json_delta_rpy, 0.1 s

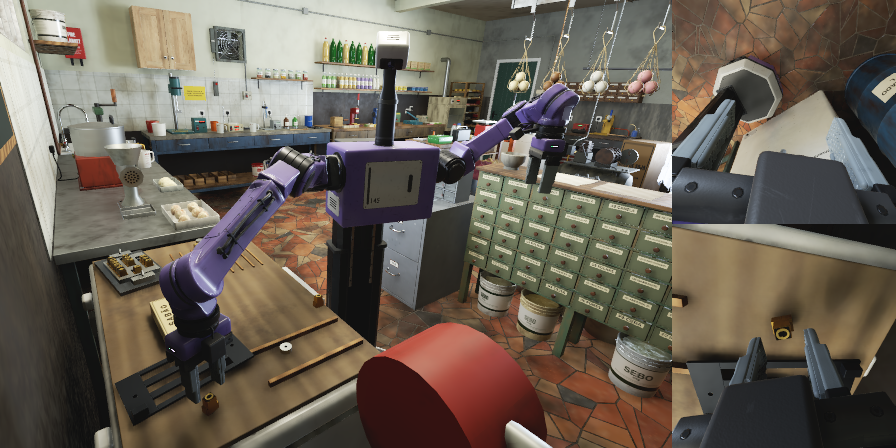R 557 -591 71, 0 0 -100, 58 -82 0, 40. L 400 290 338, 1 0 -100, 87 -50 1, 94. Base. Camera 1084 -563 562, -87 34 -36, 35 93 3

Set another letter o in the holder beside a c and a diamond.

{"right": {"position": {"x": -0.7, "y": -0.6, "z": -4.1}, "grip": 0.36}}
